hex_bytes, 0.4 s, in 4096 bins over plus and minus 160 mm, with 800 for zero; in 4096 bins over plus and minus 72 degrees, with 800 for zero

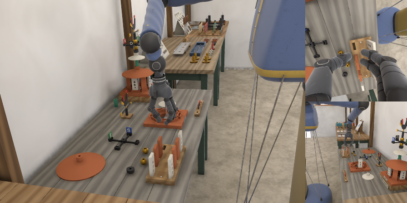R 11 607 1264, 5 100 -2, 86 -5 -51, 24, tips 0 -24 176, 15 22 178, -15 22 178. Base. Camera 784, -2 38 93, 100 6 0

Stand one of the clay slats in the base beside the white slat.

4F88839747FF816692D76800800800800800800800800800800800800
